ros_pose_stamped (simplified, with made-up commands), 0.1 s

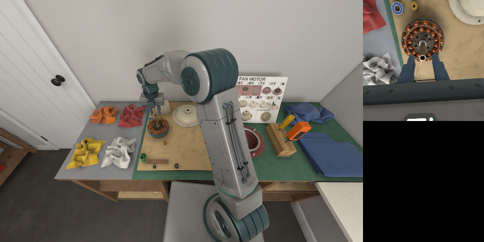R 484 352 186, 0 0 -100, 10 -99 0, 32. Base. Camera 0 158 717, 64 7 -77, 10 -99 0
pose: {position: {x: 0.4841, y: 0.3520, z: 0.1857}, orientation: {x: 0.999, y: 0.051, z: -0.001, w: 0.001}}
gripper: {position: 0.0322}
base: {forward: 0.0000, left: 0.0000, turn_left: 0.000}

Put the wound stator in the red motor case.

pose: {position: {x: 0.4841, y: 0.3517, z: 0.1837}, orientation: {x: 0.999, y: 0.051, z: -0.001, w: 0.001}}
